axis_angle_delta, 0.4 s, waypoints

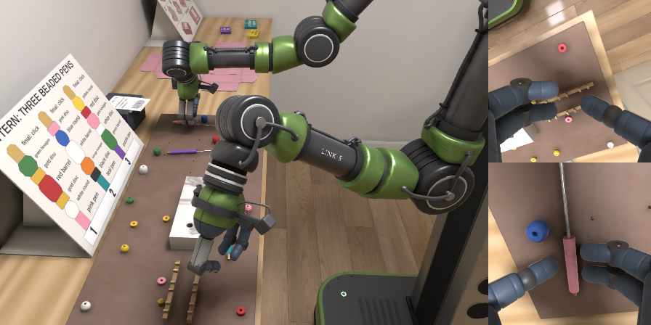R 641 -269 30, -1 -5 -100, 12 99 -5, 20, tips 0 -19 129, 12 18 130, -12 18 130. L 488 372 135, 0 0 -100, 50 87 0, 20, tips 0 19 129, 12 -18 130, -12 -18 130. Base. Camera 423 858 666, 5 -82 -57, -100 -6 0

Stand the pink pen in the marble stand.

right position: 0.0 0.1 -1.9; rotation: 0.02 -0.72 0.69 0.6; gripper: 2.0; thumb: 0.0 0.0 0.0; index: 0.0 0.0 0.0; middle: 0.0 0.0 0.0
left position: 0.0 0.0 0.0; rotation: -0.44 -0.34 0.83 0.1; thumb: 0.0 0.0 0.0; index: 0.0 0.0 0.0; middle: 0.0 0.0 0.0
base: 0.0 0.0 0.0
